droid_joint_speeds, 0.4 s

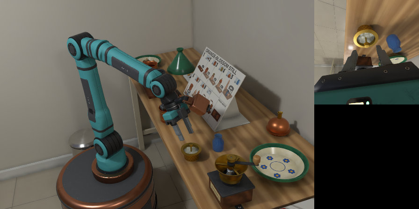R joints 51 -10 112 0 50 -1, 437 -461 109, 29 -36 -89, 77 64 0, 52. Camera 236 -1487 872, 8 86 -50, 99 -14 -9

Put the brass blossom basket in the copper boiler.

[0.00, 0.01, 0.00, 0.00, -0.01, 0.00, 0.53]
